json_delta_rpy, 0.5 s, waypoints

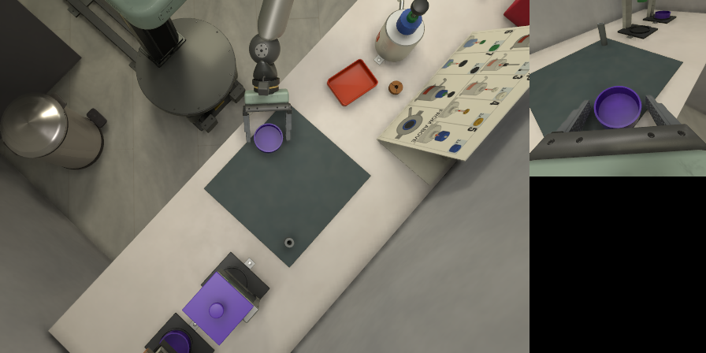R 535 -81 21, 61 -61 -50, -71 -71 0, 95. Camera 687 -253 1072, -8 8 -99, 74 67 -1

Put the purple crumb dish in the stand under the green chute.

{"arm": {"position": {"x": 0.8, "y": 0.5, "z": 9.8}, "grip": 0.62}}
